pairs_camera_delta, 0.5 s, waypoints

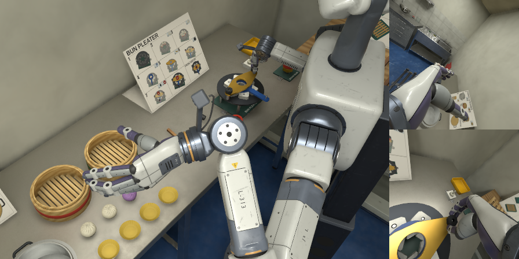R 273 -281 1740, -5 67 74, 11 -74 67, 23, tips 15 26 124, 24 63 125, 7 65 126, -10 43 56, -22 42 51. L -161 43 701, -91 -15 38, 37 -70 61, 96, tips 15 12 123, 21 -106 124, 4 -106 125, -13 -107 122, -28 -104 102. Base. Camera 1220, 4 -67 -74

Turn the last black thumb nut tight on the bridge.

R: position x=+1 y=+1 z=+0 rotation rx=+2.1 ry=-34.9 rz=-39.0 grip=+10 thumb thumb_x=+0 thumb_y=-4 thumb_z=+0 index index_x=+0 index_y=+6 index_z=+0 middle middle_x=+0 middle_y=+7 middle_z=+0 ring ring_x=+0 ring_y=+0 ring_z=+2 little little_x=+0 little_y=+0 little_z=+2 | L: position x=+0 y=+0 z=+0 | base forward=+0 left=+0 turn_left=+0.0
